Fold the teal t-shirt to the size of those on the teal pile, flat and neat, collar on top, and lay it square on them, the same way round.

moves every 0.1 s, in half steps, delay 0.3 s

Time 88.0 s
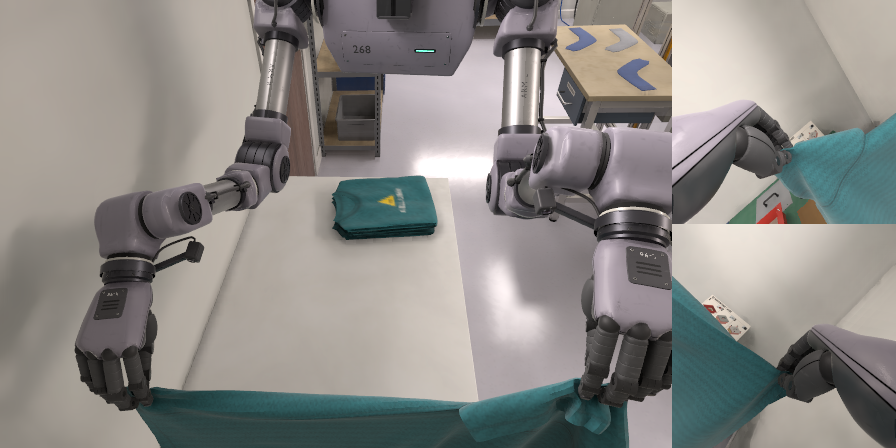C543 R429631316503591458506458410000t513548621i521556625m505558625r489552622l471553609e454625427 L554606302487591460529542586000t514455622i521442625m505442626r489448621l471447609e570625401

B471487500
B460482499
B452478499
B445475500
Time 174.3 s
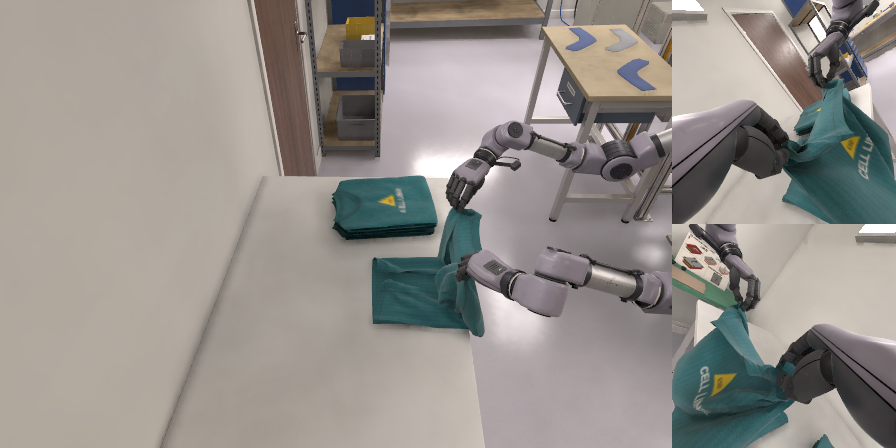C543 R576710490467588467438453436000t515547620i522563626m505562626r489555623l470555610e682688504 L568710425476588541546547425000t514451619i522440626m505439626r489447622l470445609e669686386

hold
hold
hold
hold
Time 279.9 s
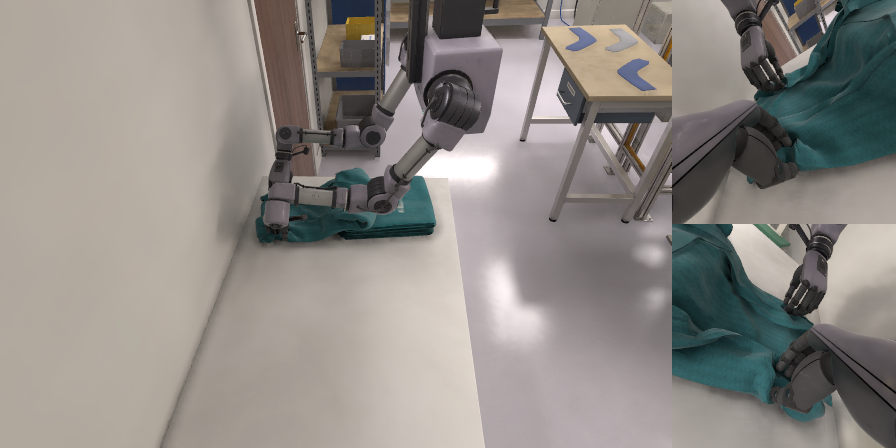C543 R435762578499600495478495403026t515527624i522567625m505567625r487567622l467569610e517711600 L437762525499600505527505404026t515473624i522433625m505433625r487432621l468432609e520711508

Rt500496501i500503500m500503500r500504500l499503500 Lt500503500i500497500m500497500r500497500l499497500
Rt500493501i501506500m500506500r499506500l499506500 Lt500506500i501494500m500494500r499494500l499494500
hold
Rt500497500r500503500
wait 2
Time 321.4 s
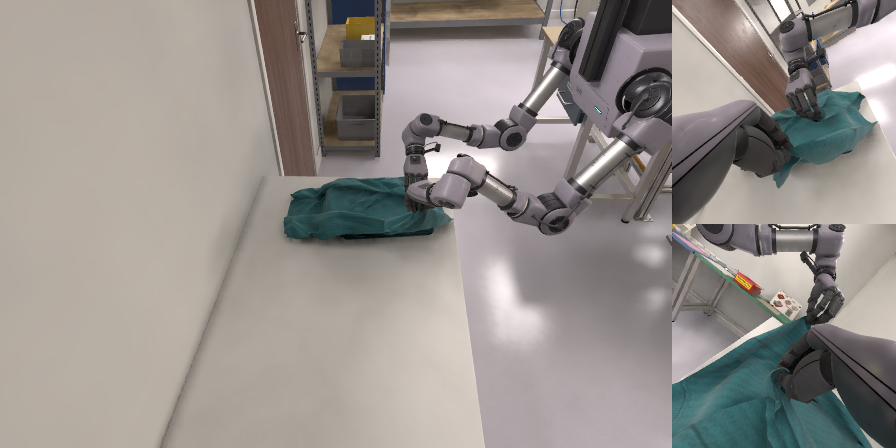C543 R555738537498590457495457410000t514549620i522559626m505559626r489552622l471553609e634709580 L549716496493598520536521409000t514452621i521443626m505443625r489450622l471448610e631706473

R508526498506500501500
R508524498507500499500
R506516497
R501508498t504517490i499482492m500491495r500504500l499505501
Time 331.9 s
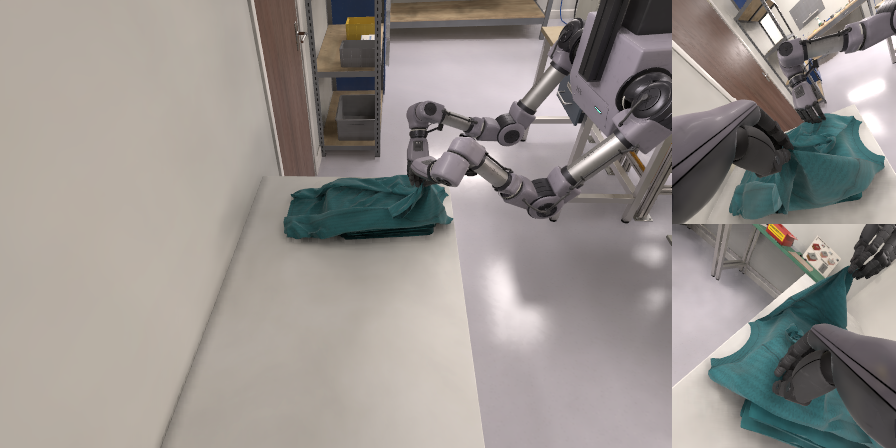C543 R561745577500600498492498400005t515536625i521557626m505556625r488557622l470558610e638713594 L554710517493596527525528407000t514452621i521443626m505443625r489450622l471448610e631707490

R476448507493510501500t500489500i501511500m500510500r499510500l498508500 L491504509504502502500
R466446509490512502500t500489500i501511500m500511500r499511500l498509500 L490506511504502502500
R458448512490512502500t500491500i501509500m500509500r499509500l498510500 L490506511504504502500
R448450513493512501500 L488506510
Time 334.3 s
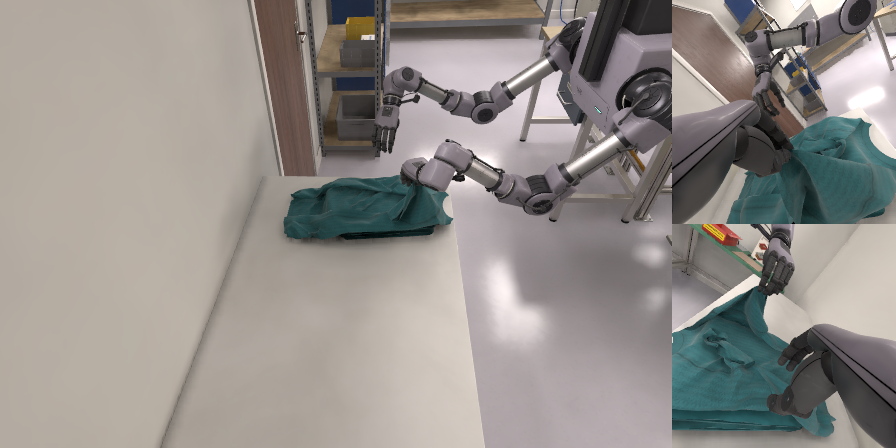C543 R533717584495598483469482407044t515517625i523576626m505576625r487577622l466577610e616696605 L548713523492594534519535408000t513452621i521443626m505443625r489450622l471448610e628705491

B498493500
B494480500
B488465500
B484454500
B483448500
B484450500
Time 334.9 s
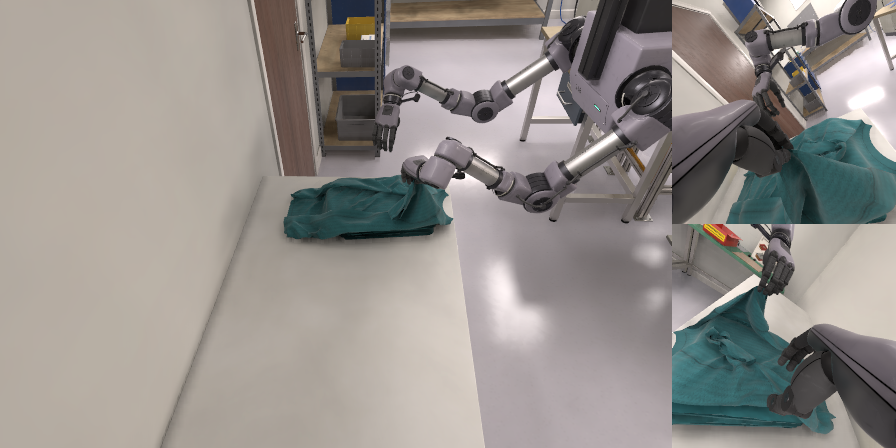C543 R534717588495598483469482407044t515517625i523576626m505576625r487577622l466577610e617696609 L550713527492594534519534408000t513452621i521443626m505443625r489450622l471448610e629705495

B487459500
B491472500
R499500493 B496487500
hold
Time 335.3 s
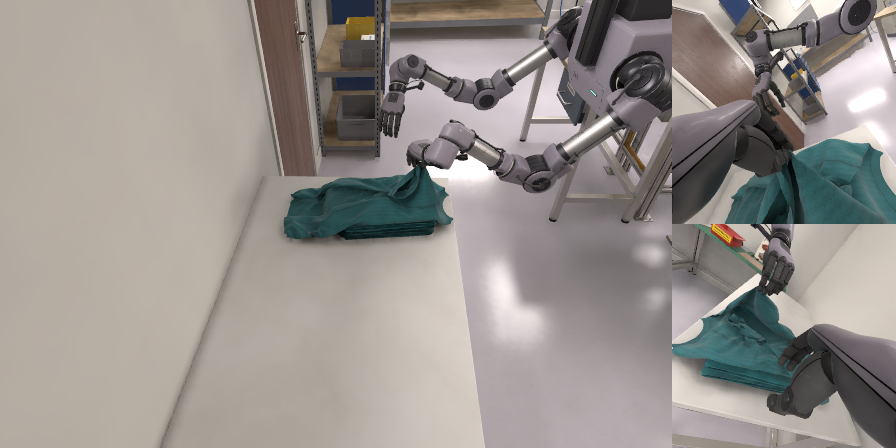C543 R541717611495598483469483407044t515517625i523576626m505576625r487577622l466577610e624696630 L557713550493594534519535408000t513452621i521443626m505443625r489450622l471448610e635705516

hold
L499498497
hold
hold
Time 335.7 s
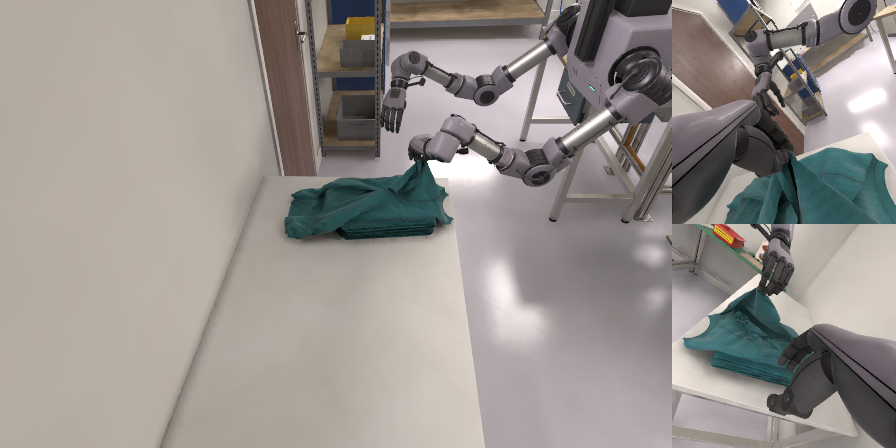C543 R542717616494598483469482407044t515517625i523576626m505576625r487577622l466577610e626696637 L558713555492594534519534408000t513452621i521443626m505443625r489450622l471448610e637705524

hold
hold
hold
hold
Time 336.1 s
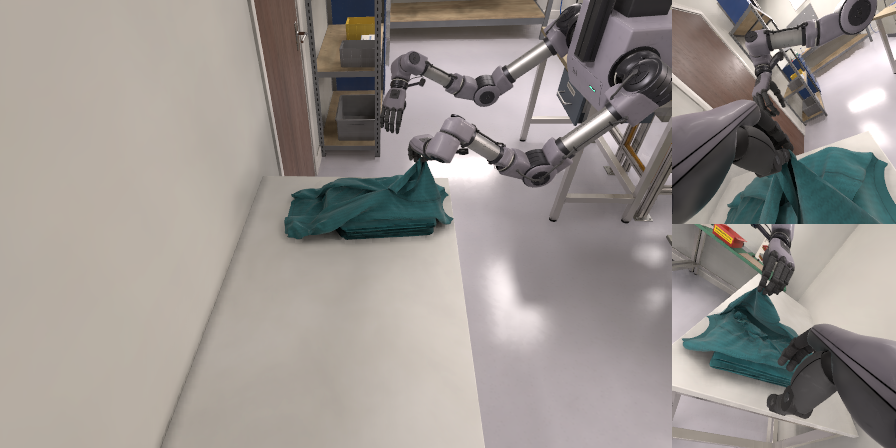C543 R542717616495598483469482407044t515517625i523576626m505576625r487577622l466577610e626696637 L558713555492594534519535408000t513452621i521443626m505443625r489450622l471448610e637705523

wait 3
L501506503
L502514505502502501500
L502520510
L502526513503502499500
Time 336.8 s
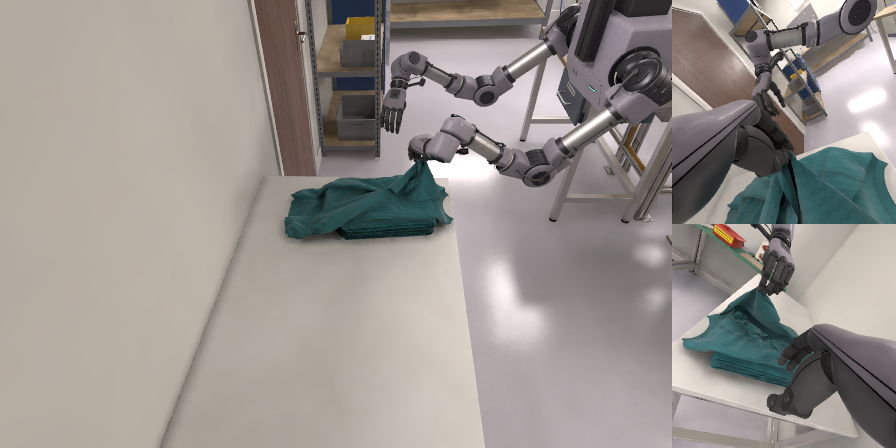C543 R542717616495598483469482407044t515517625i523576626m505576625r487577622l466577610e626696637 L558713555492594534519535408000t513452621i521443626m505443625r489450622l471448610e637705523

L503534515504504500500
L505542516504504500500
L506544519504504500500
L506548523504506500500
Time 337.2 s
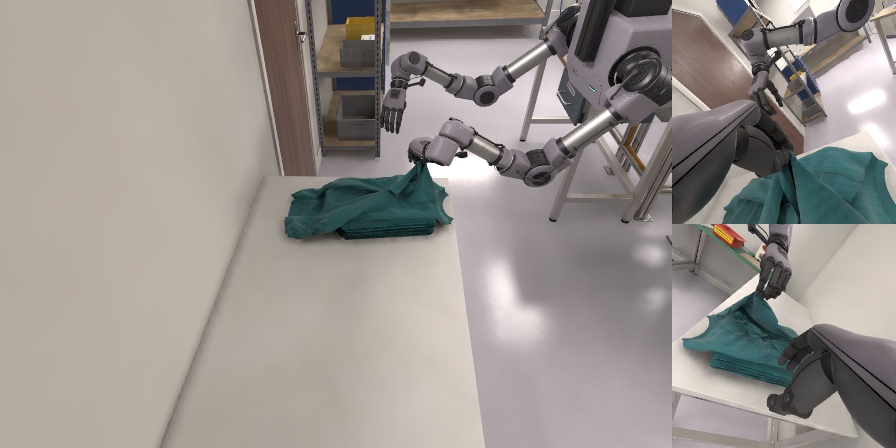C543 R542717616495598483469482407044t515517625i523576626m505576625r487577622l466577610e626696637 L558717557493593535518536408000t513452621i521443626m505443625r489450622l471448610e638705524

L504548522504506500500
L503542520504504502500
L503536515504504502500
L503530511
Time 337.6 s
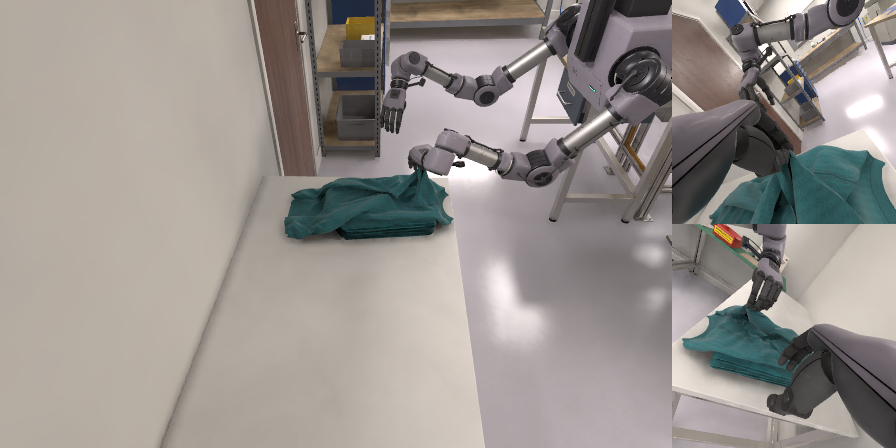C543 R542717616495598483469482407044t515517625i523576626m505576625r487577622l466577610e626696637 L559726561494592539514539409000t513452621i521443626m505443625r489450622l471448610e641707526

L502522508502502501500
L502516508
L502510505
hold
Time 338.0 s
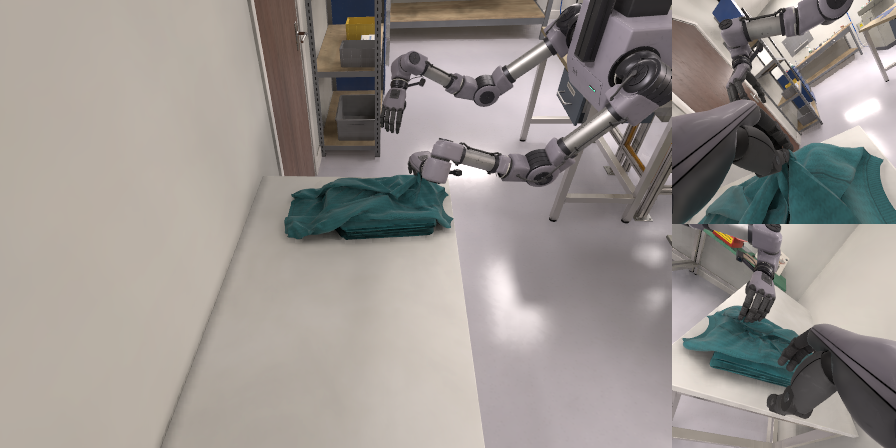C543 R542717616495598483469482407044t515517625i523576626m505576625r487577622l466577610e626696637 L560735565495591541511541410000t513452621i521443626m505443625r489450622l471448610e641707527

hold
hold
hold
hold
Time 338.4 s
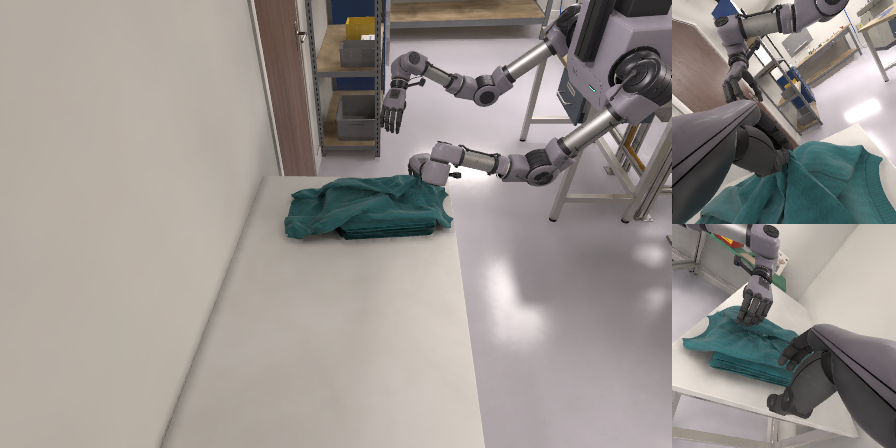C543 R542717616495598483469482407044t515517625i523576626m505576625r487577622l466577610e626696637 L560737566495591541510542410000t513452621i521443626m505443625r489450622l471448610e642707527

hold
L499506497
L496512495498500499500
L494520494496500498500
L493524492494502499500
L495522493
L496516495496500500500t507469480
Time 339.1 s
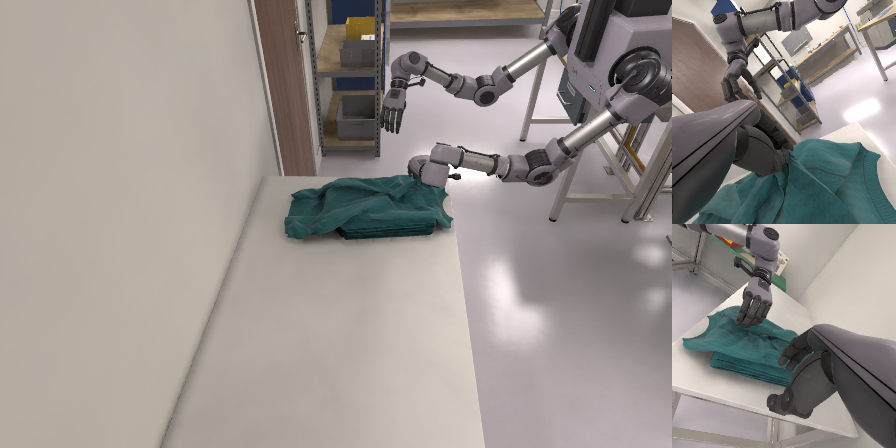C543 R542717616495598483469482407044t515517625i523576626m505576625r487577622l466577610e626696637 L560739565495591541511541409000t513452621i521443626m505443625r489450622l471448610e641707527

L497508496t505480488i499516492m500507496r500495500l499495500
Lt503505500i500499498m500495499r499485501l497487501
L500500500t502523503i501487500m500487500r498482500l496483500
Lt502527504i501485500m500487500r499489499l498489500
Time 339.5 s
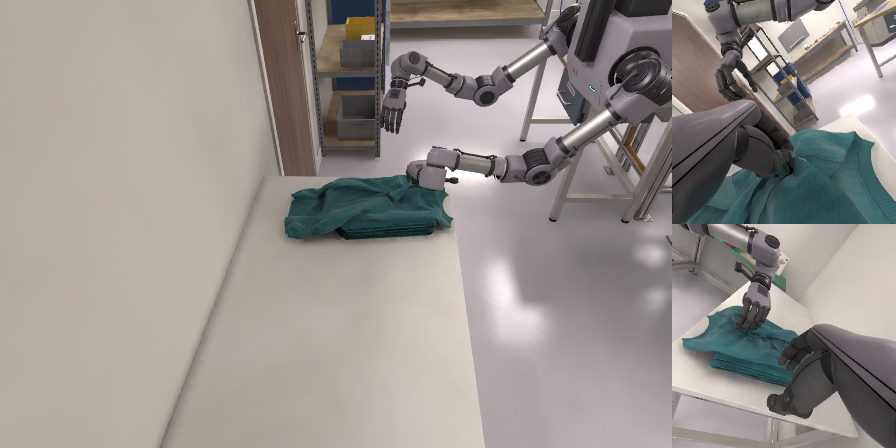C543 R542717616495598483469482407044t515517625i523576626m505576625r487577622l466577610e626696637 L559743564496593538510538408000t513452621i521443626m505443625r489450622l471448610e640706527

Lt500522503m500491501r499492499l499494499
Lt500508501i500496500m500497500l499496499
hold
L500498500t500499500
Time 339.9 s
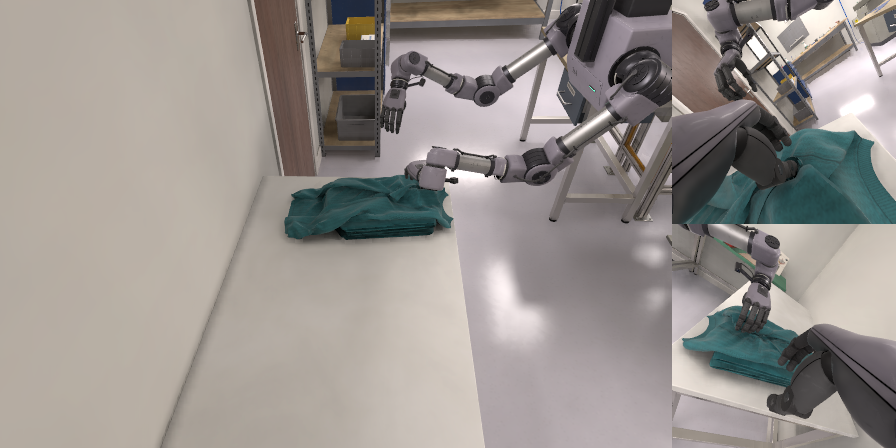C543 R542717616495598483469482407044t515517625i523576626m505576625r487577622l466577610e626696637 L559743564496593537510538408029t515474624i523430625m505430625r487433621l467432610e640706527

L499492497
L498484495
L498476492
L498472490
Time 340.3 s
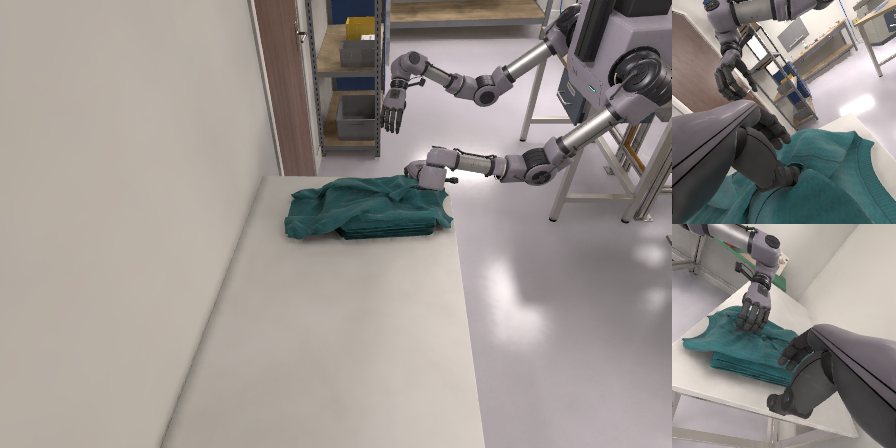C543 R542717616495598483469482407044t515517625i523576626m505576625r487577622l466577610e626696637 L559743564496593537510538408035t515478624i523428625m505428625r487429621l467428609e640706527

L498468487
L496464482
R497500496 L492462477
R494500494 L486460470498498499500
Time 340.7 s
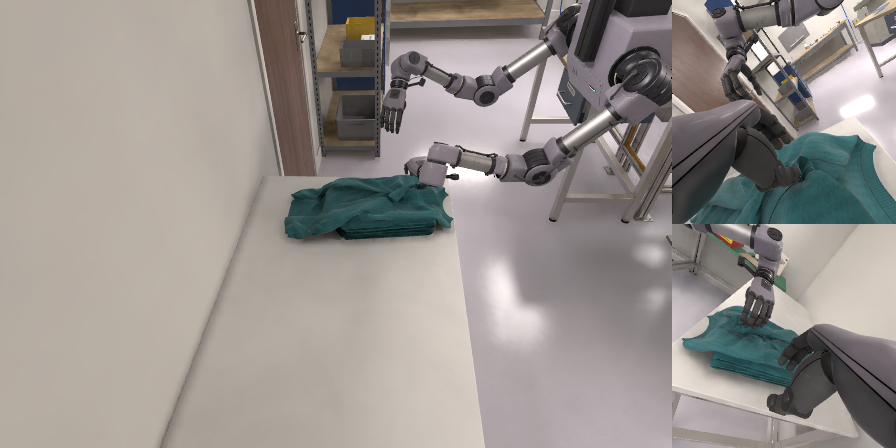C543 R542717616495598483469482407044t515517625i523576626m505576625r487577622l466577610e626696637 L559737562496593537510537408034t515478624i523428625m505428625r487429621l467428609e639706526

R490498493 L477458463496494498500
R489498490 L469460456492490498500
R486498488503502499500 L461462450489488499500
R482498486 L457464448488486498500
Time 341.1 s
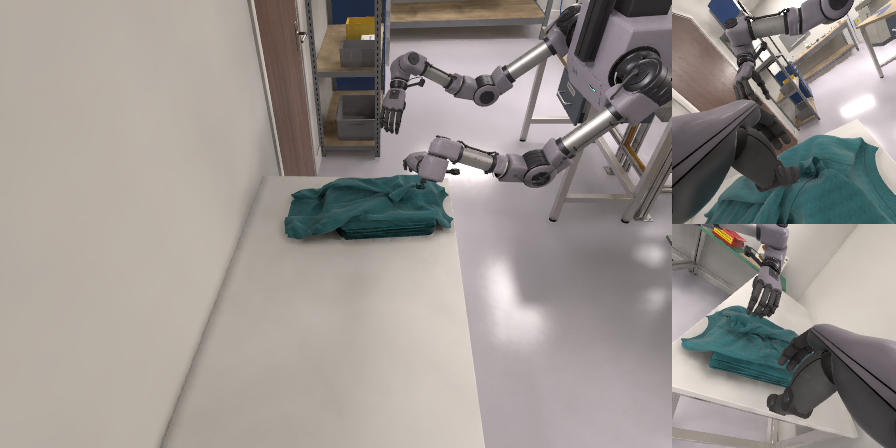C543 R542717615495598483469482407044t515517625i523576626m505576625r487577622l466577610e625696636 L556729556496593536512537408035t515478624i523428625m505428625r487429621l467428609e637705523

R480496483 L455470449488486498500
R478496482502502501500 L456474454489486499500
R476498481 L459480458490486497500
R478498482503502499500 L462484462490486497500
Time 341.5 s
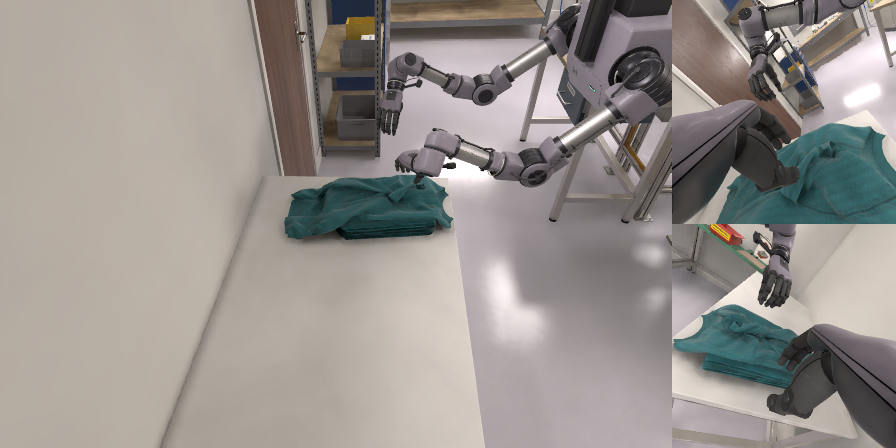C543 R538717612495599484468484407044t515517625i523576626m505576625r487577622l466577610e623693634 L548721545494596529521529407035t515478624i523428625m505428625r487429621l467428609e631700517

R480496483 L465486468490488497500
R483498484 L469488472490488497500
R486498488502502501500 L474492477492490498500
R488498489 L476496481494492499500
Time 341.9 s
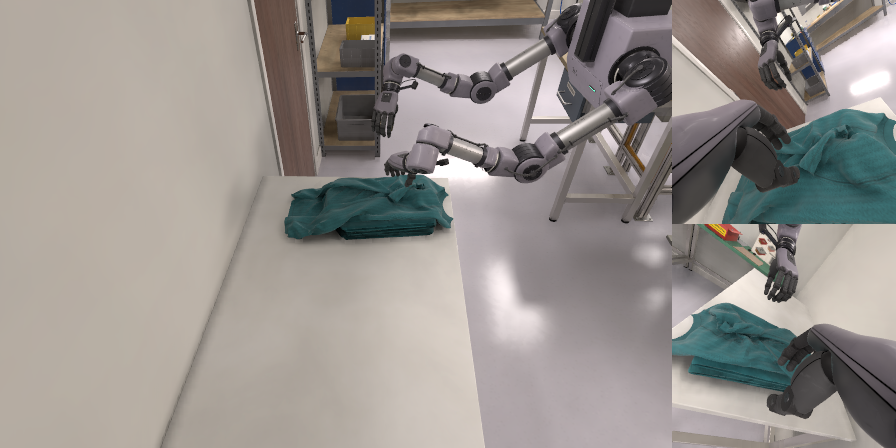C543 R534716608495599486466485407044t515517625i523576626m505576625r487577622l466577610e619689630 L539717536494598521531522407035t515478624i523428625m505428625r487429621l467428609e624693514

R491500491 L479496484494494499500
R494500494 L484496487494494499500
R496500498 L492498494
hold
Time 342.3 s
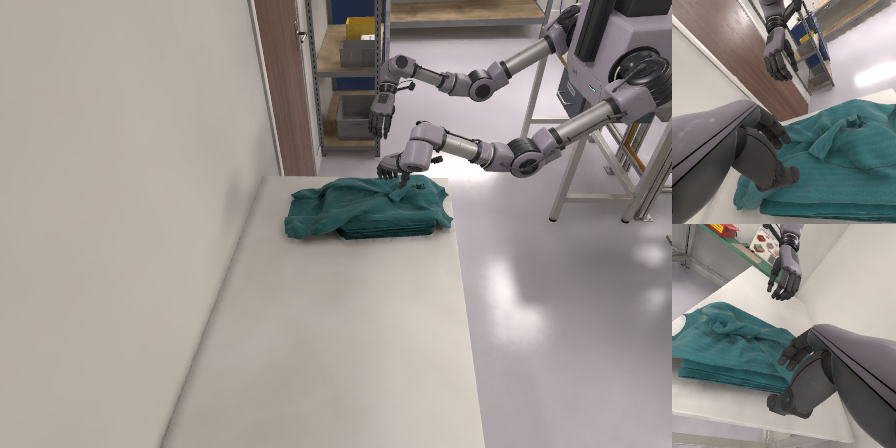C543 R531716606495599487466486407044t515517625i523576626m505576625r487577622l466577610e617686627 L533716531495599515537516409035t515478624i523428625m505428625r487429621l467428609e620687513

hold
hold
hold
B501501500
B508505500
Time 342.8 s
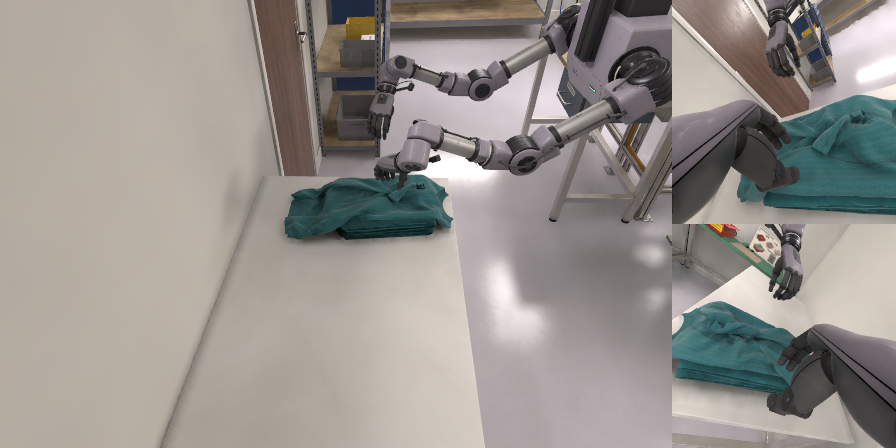C543 R530716605495599487466486407044t515517625i523576626m505576625r487577622l466577610e616685627 L532715530495599513539514409035t515478624i523428625m505428625r487429621l467428609e619685513

B521512500
R495496497500500500500 B534520500
B542525501
B543526501
B537522501
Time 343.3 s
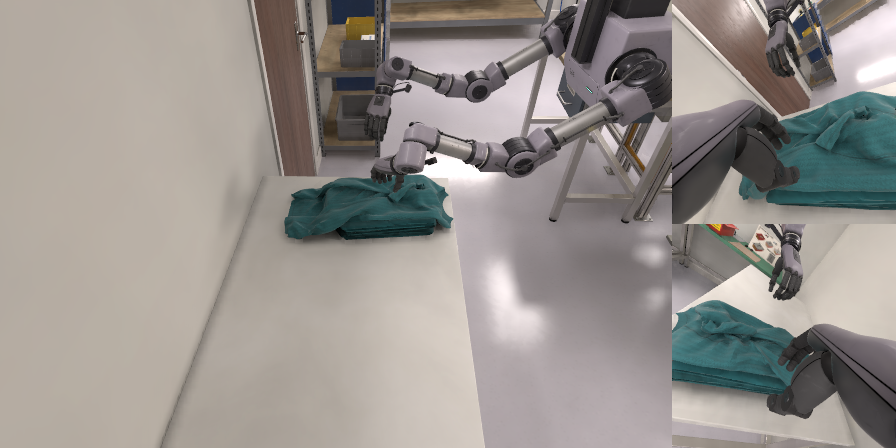C543 R525716602495599487465486407044t515517625i523576626m505576625r487577622l466577610e613685625 L527716527495599513539514409035t515478624i523428625m505428625r487429621l467428609e615685511

B524514500
hold
hold
hold
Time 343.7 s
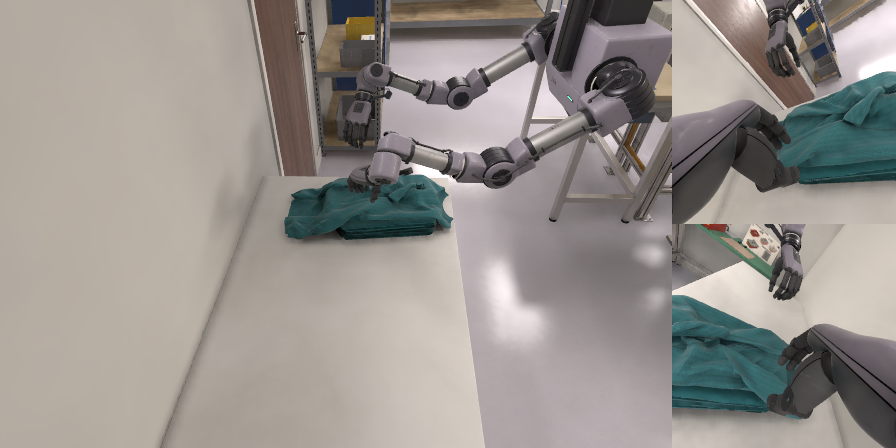C543 R507715590495599487466486407044t515517625i523576626m505576625r487577622l466577610e595685613 L509715515494599513539514409035t515478624i523428625m505428625r487429621l467428609e598685499

hold
hold
R498500499
hold
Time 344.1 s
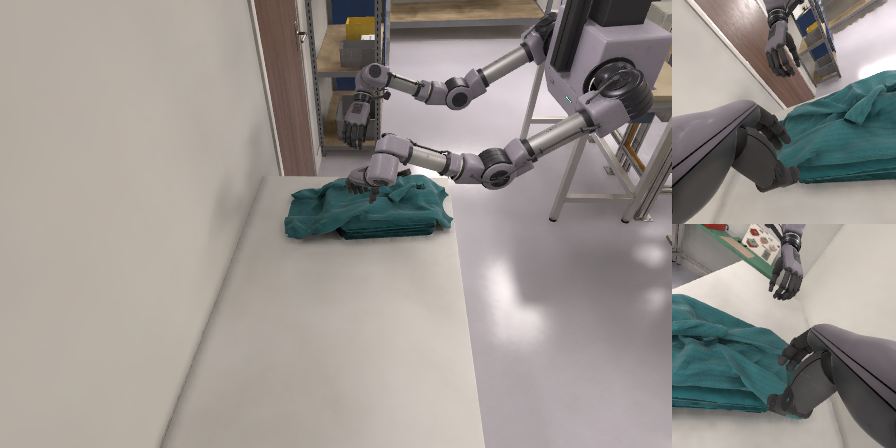C543 R507716591495599487466486407044t515517625i523576626m505576625r487577622l466577610e593685612 L509716516495599513539514409035t515478624i523428625m505428625r487429621l467428609e596685498

hold
Rt500501500i500499500r500499500l500501500 L499500502l500501500
R501504494t500504500i500495500m500496500r500496500l500498500 L501504507t500496500i500504500m500503500r500503500l501504500
R502510488t500505500i499494500m500495500r500495500l501497500 L501508516t500495500i500505500m500504500r500504500l501505500
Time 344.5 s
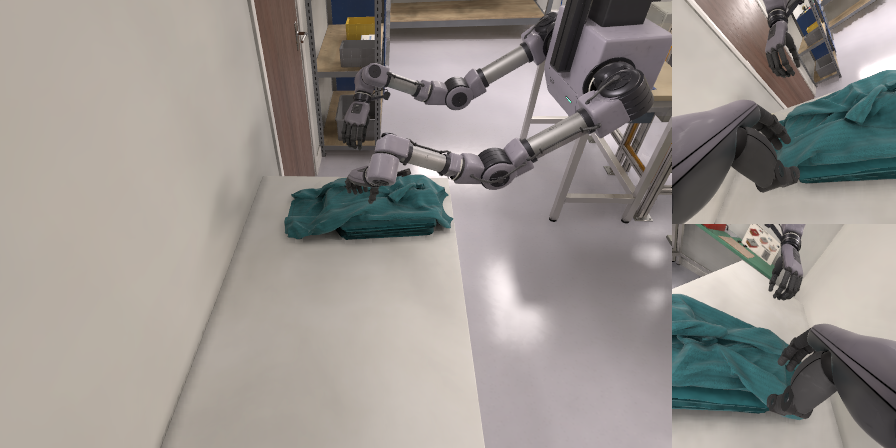C543 R507716591495599487466486407044t515517625i523576626m505576625r487577622l466577610e593685612 L509715515495599513539514409035t515478624i523428625m505428625r487429621l467428609e596685498

R503516481500502500500t500505500i499494500m500495500r500495500 L502514522500498500500t500495500i500505500m500504500r500504500l501505500
R502518479t500505500i499494500m500495500r500495500l501497500 L502518526t500496500i500505500m500504500r500504500l501504500
R505524473500502500500t500504500i499493500m500495500r500494500l501497500 L503524533500498500500t500496500i500505500m500504500r500504500l501504500
R504530471500504500500t500504500i499493500m500495500r500494500l501497500 L501526537t500496500i500505500m500504500r500504500l501504500
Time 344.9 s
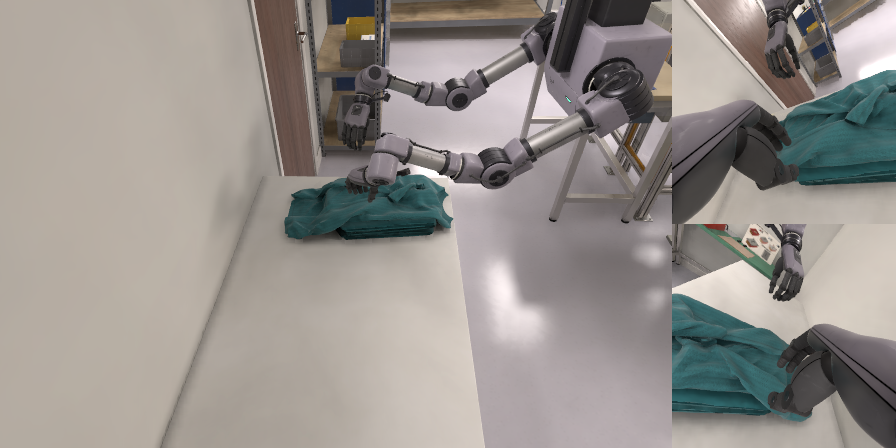C543 R507717589495599487466486407036t515521625i523571626m505572625r487573622l466575610e593685611 L509716517495599513540514409027t515474624i522432625m505431625r487432621l468432609e596685499

R505538464t500505500i499493500m500495500r501494500l501496500 L503534542498498499500t500496500i500505500m500504500r500504500l501504500
R505542464503502499500t500505500i499493500m500495500r501494500l501496500 L504540540498496499500t500496500i500505500m500504500r500504500l501504500
R507546465503502499500t500505500m500495500r501494500l501495500 L504546540t500496500i500504500m500504500r500504500l501504500
R506548467503502499500t500505500i500497499m500495500r501494500l501494500 L503550538497498501500t500496500m500505500r500504500
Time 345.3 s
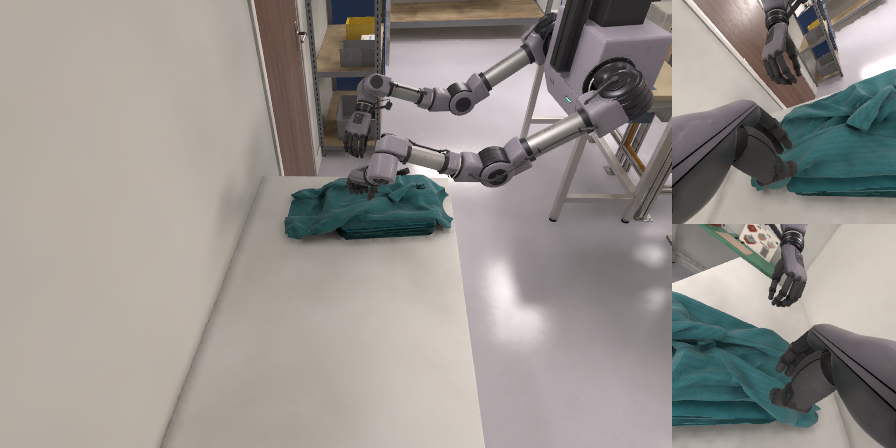C543 R508722583495599487463486408023t515526625i522563626m505566625r488565622l467571610e595687608 L509722525495599513541514410017t515469624i522439625m505436625r488437621l469438609e597687504

R505552469t500505500m500495500l501494500 L503552533t500496499i500503499m500501500r500503500
R504548475t500505500m500496500l501494500 L504550527t501486495i499508497m500503499
R506546480503500499500t501508498i500496499m500498499l501494500 L505546521498500499500t499500500i500501500m500500501
R506542485t500501500i500500501m500499500l501497500 L505544516496500498500t500494498i500503499m500503499
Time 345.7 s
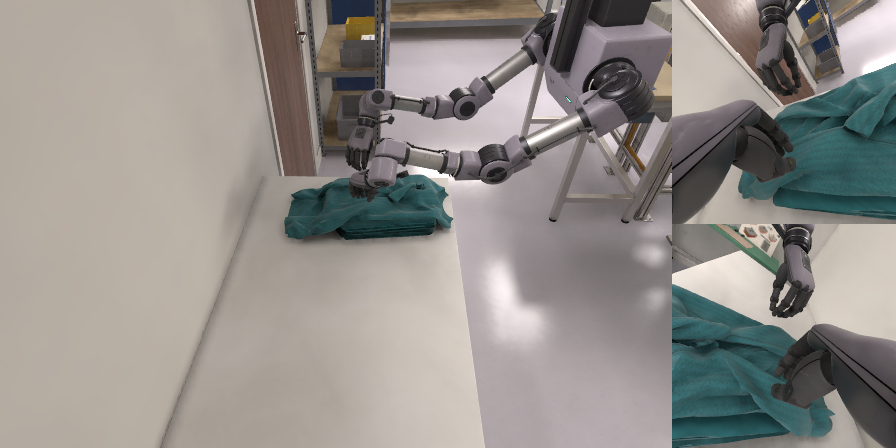C543 R509733575496599489462488408010t515533625i521556625m505560625r488558622l468564610e597689602 L510732533495599511543512410007t515464624i521443625m505442625r488442621l470442609e599689510

R504534488503500499500t499500500i500501500l500498499 L503536511t502486494i499507497m500504498
R502528492503500499500i500502500 L502530508497500501500t500502501i500499501m500501500
R501522494503500499500 L502526505496500498500t500507502i500497501
R502518496 L502520505t500507503
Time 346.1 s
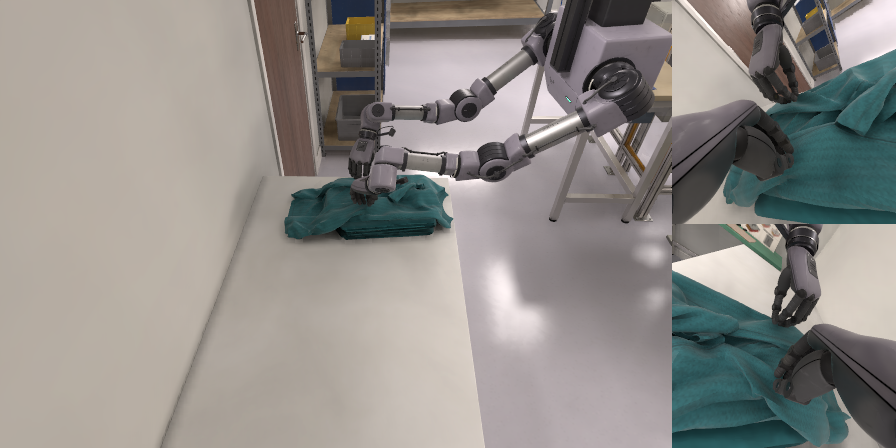C543 R510742571496599490462489408003t516538624i521555625m505557625r488557622l470558610e598690600 L511742537496599510543511410000t515458622i521447624m505444625r488443621l470442609e600690513

R499510497
L500504500
hold
hold
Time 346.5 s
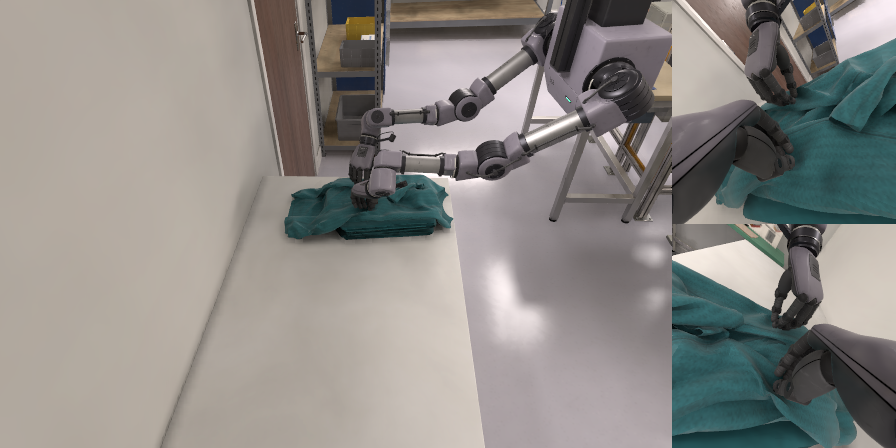C543 R510747570497600491462491408004t515537624i521557625m505557625r488557622l470558609e597689599 L511747538497600508543509410003t515463624i521444625m505444625r488443621l470442609e600689514

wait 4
R500502500
hold
hold
R500502500
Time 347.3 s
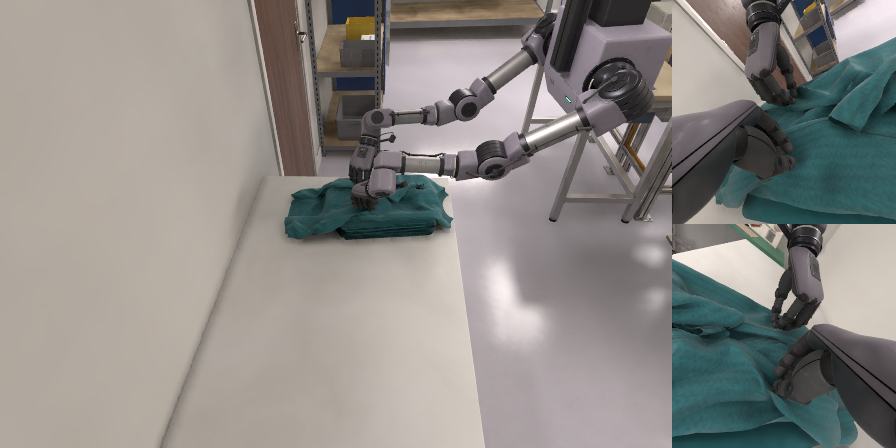C543 R510747570497600491462491408004t515537624i521557625m505557625r488557622l470558609e597689599 L511747538497600508543509410004t515463625i521444625m505444625r488443621l470442609e599689514

hold
hold
R502502501
hold
L501502498
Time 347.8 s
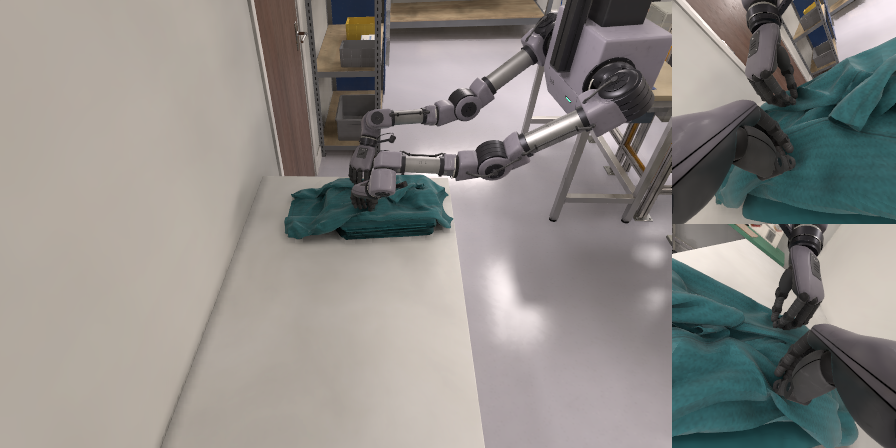C543 R510747570497600491462491408004t515537624i521556625m505556625r488557622l470558609e597688599 L511747538497600508543509410004t515463625i521444625m505444625r488443621l470442609e599689514

R497502505 L500502491
R497502510 L499500486
R496502512 L497500485
R497502510 L497500485
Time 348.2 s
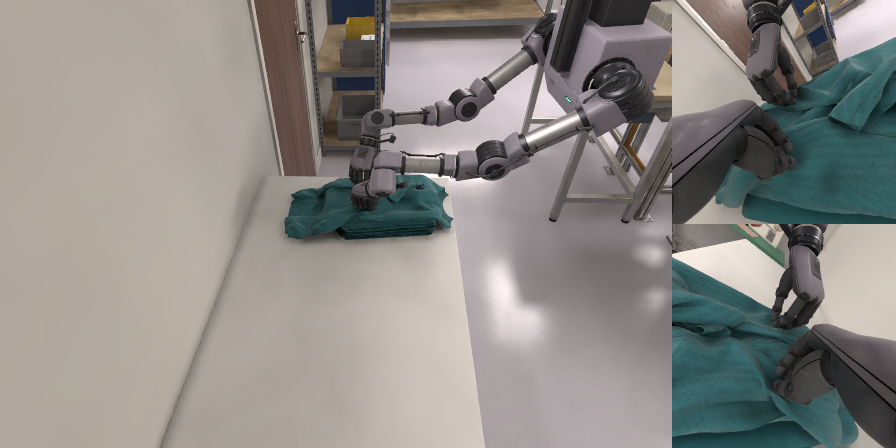C543 R510748570497600491462491408004t515538624i521556625m505556625r488557622l470558609e597689599 L511747538497600508543509410004t515463625i521444625m505444625r488443621l470442609e599689514

R496502512 L497502485
R498502512 L498502483
R498502512 L499500486
R497504510 L499500486
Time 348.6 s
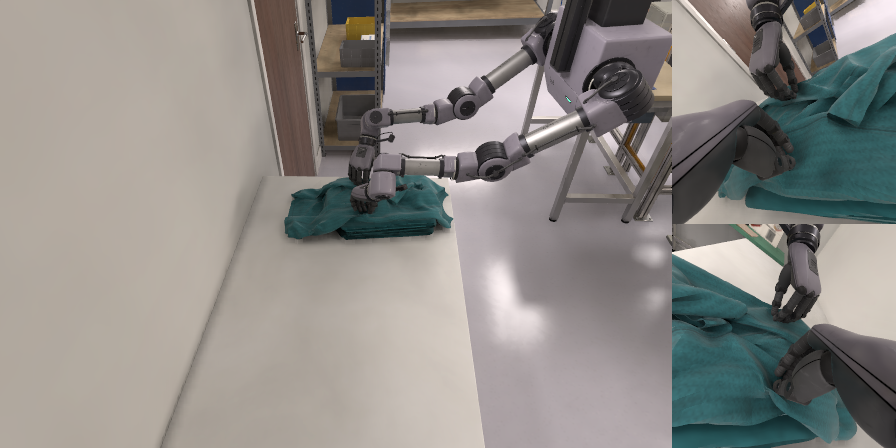C543 R510748573497600491462491408004t515538624i521557625m505556625r488557622l470558609e596688600 L511747535497600508543509410004t515463625i521444625m505444625r488443621l470442609e599688512

R497504510 L497502485
R497502510 L497502485
Rt501499500
hold
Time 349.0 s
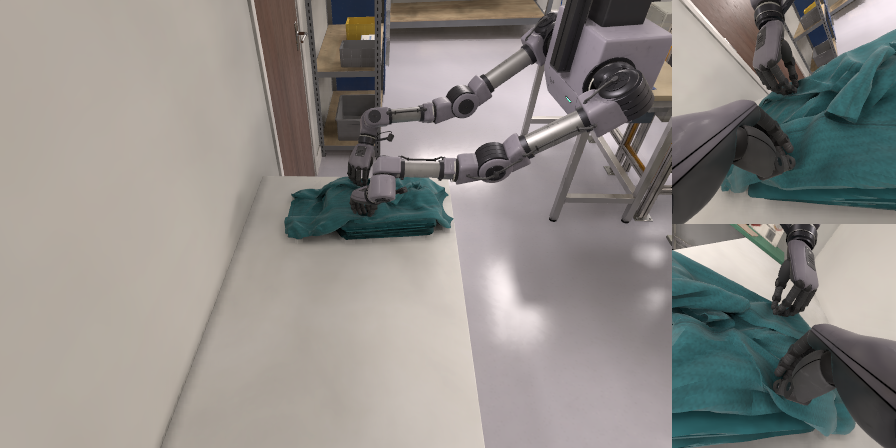C543 R509749575497600491462491408004t515538624i521557625m505557625r488557622l470558609e596687601 L510747531497600508543509410004t515463625i521444625m505444625r488443621l470442609e598688510

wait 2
R500498500
R502492501 L502494501
R502484501499498502500m500499499 L502488501
R503476499496498503500 L501486498
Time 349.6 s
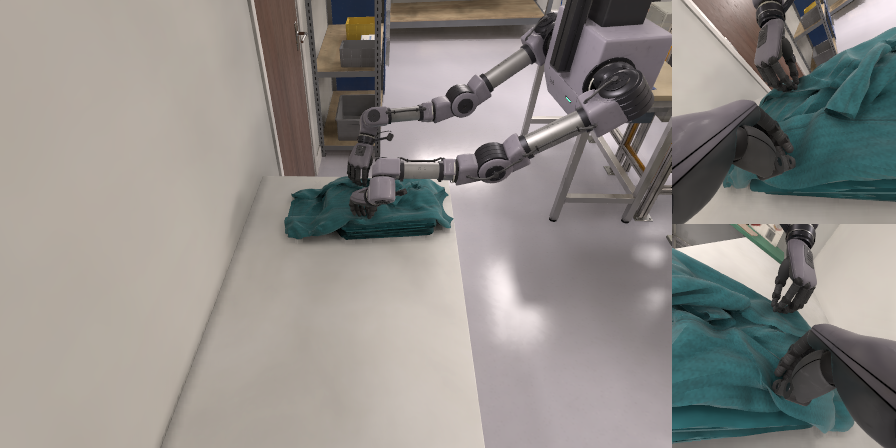C543 R509749576497600491462491408004t515537624i521557625m505557625r488557622l470558609e595687602 L510748530497600508543509410004t515463625i521444625m505444625r488443621l470442609e598687509

R504472500495498502500t499500500m500499500 L501484498501500503500
R507472499495496502500m500501500 L502480496
R508470498495494502500 L504478497
R512472495492492502500m500501500 L503476495
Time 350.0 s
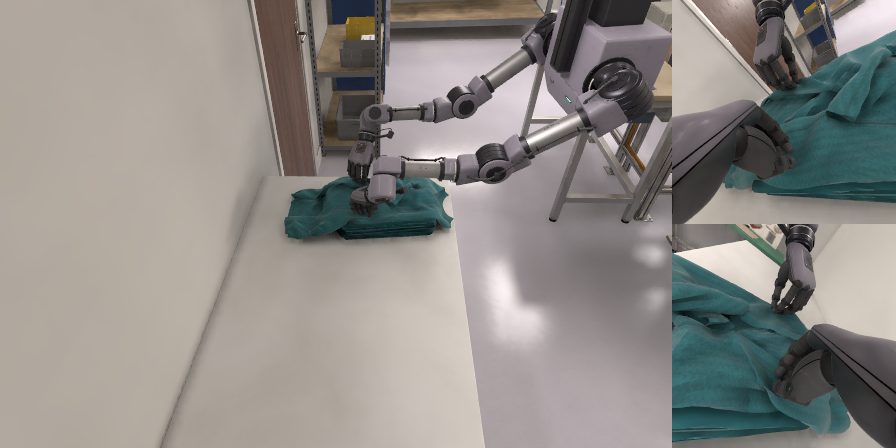C543 R509745576496599490463489408004t516537624i521557625m505556625r488557622l470558609e596688602 L510746530497600508543509410004t515463625i521444625m505444625r488443621l470442609e598688509

R514474491492492502500 L504474493502500501500
R519482485490490502500 L506472492
R524488476488488501500 L509472491
R530492464487484502500 L511470488503502499500
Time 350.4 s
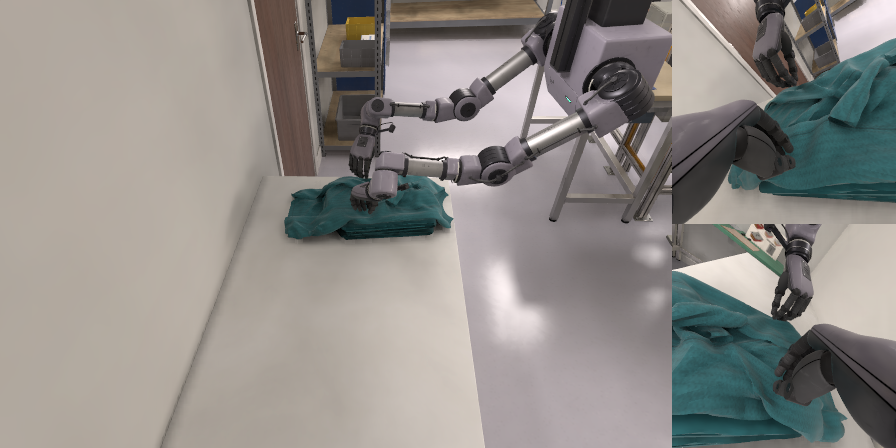C543 R511739575494599486467485407005t515537624i521557625m505557625r488557622l470558609e599691603 L511741529495600509543510410004t515463625i521444625m505444625r488443621l470442609e600690509

R537492452487482502500 L515470485
R543494444486482501500 L517468480
R544494442486482501500 L518470478502500501500
R546498443487482502500 L520472475
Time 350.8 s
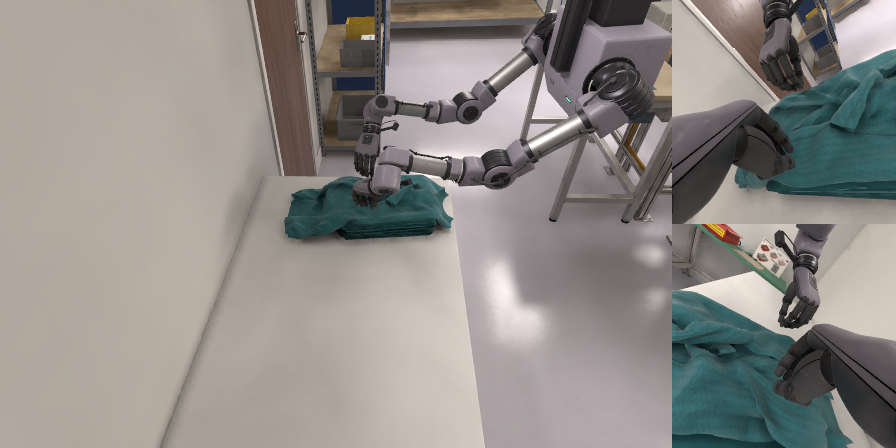C543 R516736570494597478476477406005t515537624i521557625m505557625r488557622l470558609e601695603 L512735527495599510542511410004t515463625i521444625m505444625r488443621l470442609e602693507

R542500450488484501500 L523474474502502501500
R538500462490486502500 L523478474
R536504471491488500500 L523478474
R531514480494492499500 L523482474501502498500
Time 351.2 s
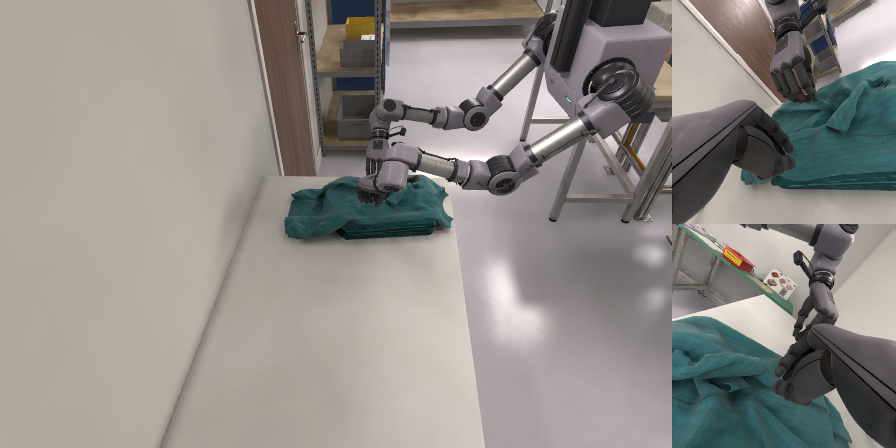C543 R526735557496595468489467406005t515537624i521557625m505557625r488557622l470558609e607699597 L516728523494599511542512410004t515463625i521444625m505444625r488443621l470442609e605696504

R526524484496492500500 L521486473
R523528487496494500500 L518490478503502499500
R519530490496496500500 L517490480
R514528494497496501500 L516492483500502500500
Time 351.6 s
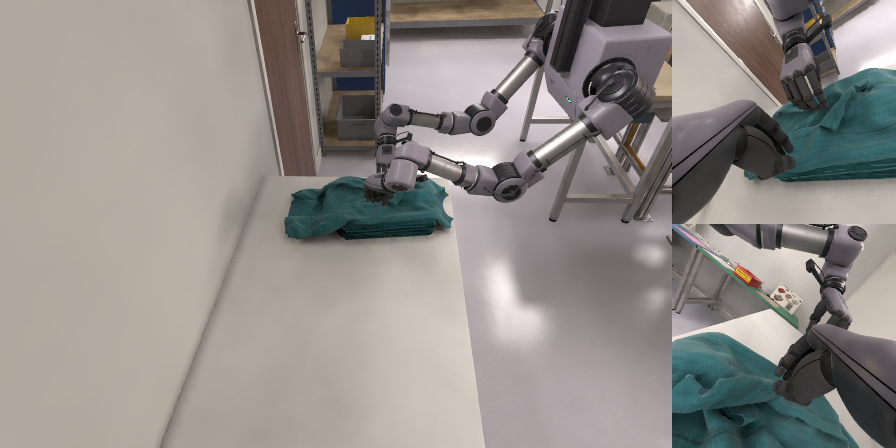C543 R533736551499592462497462408005t515537624i521557625m505557625r488557622l470558609e611702594 L521723517494599512541513410004t515463625i521444625m505444625r488443621l470442609e608699500

R514526496498496499500 L513494484
R513522498498498499500 L511496488
R511518497 L510498489
R505510498t501501500r500499500 L506500494
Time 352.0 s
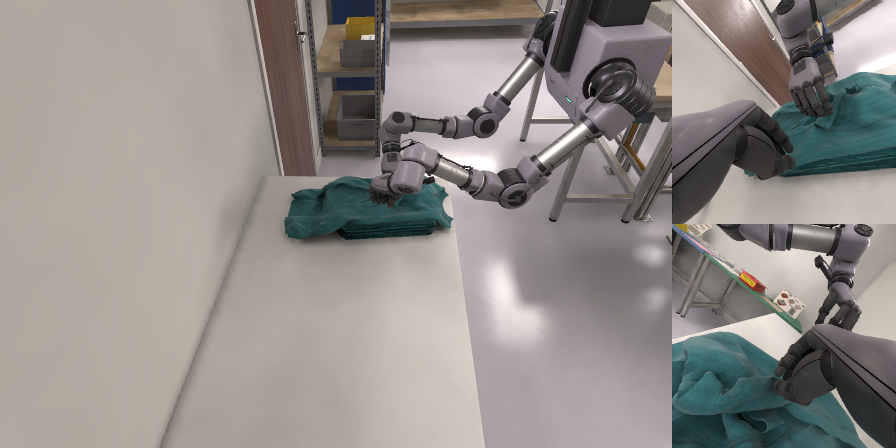C543 R538742548500591459501459409005t515537624i521557625m505557625r488557622l470558609e614704594 L525721512494599512540514409004t515463625i521444625m505444625r488443621l470442609e610701496

Rt501506498i500497499m500499499r500496500l501497500
Rt501512496i500495498m500497499r500496500l501495500 L500498500
Rt501512496i500494498
Rt501510496i500495498m500498499
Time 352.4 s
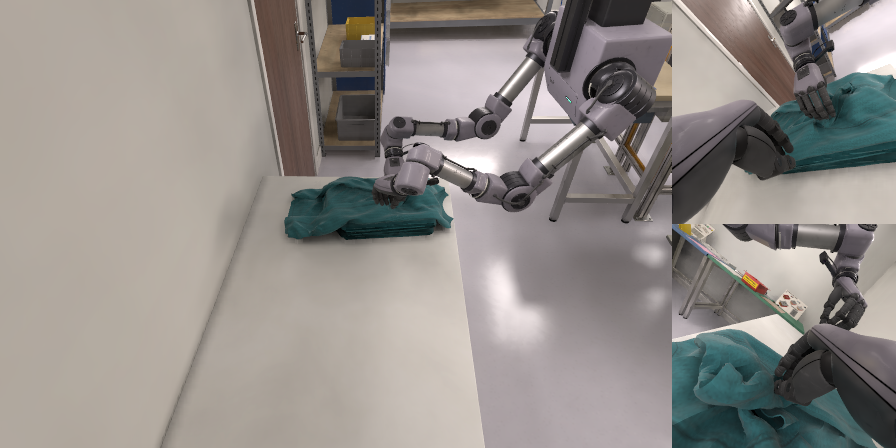C543 R540746547501591458502458409004t515537624i521557625m505557625r488556622l470558609e615705594 L527721510494599512539514409004t515463625i521444625m505444625r488443621l470442609e611702493

Rt501507497r500499500
Rt501505499i500496499m500499500
R498502504t501503499i500497499
R497502510t501502499
